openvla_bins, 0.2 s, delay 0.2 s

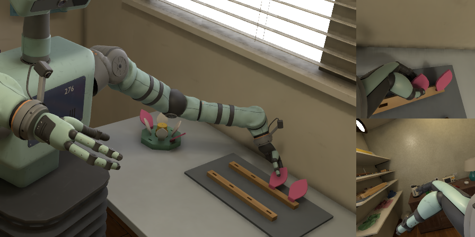R -108 45 776, 87 32 39, 30 30 -91, 81, tips 13 -10 103, 18 89 104, 3 90 105. L 331 186 1628, 12 79 -60, -44 -50 -74, 15, tips 12 -26 105, 18 -52 105, 3 -53 105. Base. Camera 937, 9 -89 -46

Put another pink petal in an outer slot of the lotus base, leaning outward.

128 128 128 128 128 128 255 128 128 128 128 128 128 128 128 128 128 128 128 128 128 128 12 128 126 128 128 130 128 128 130 128 128 128 128
